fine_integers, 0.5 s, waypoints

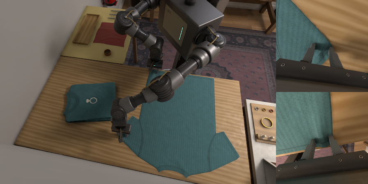R 279 46 14, 1 1 -100, 78 -63 0, 40. L 700 362 16, 11 13 -99, 79 -62 0, 39. Base. Camera 692 607 1016, -20 -41 -89, -88 48 -3
27941,4590,1444,-28346,-13485,-150,3999,70045,36168,1555,-27506,-13360,-2389,3917,0,0,0

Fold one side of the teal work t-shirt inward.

27441,5056,1159,-28272,-13703,-30,2424,69470,36686,1148,-27479,-13327,-2321,2381,59,0,5
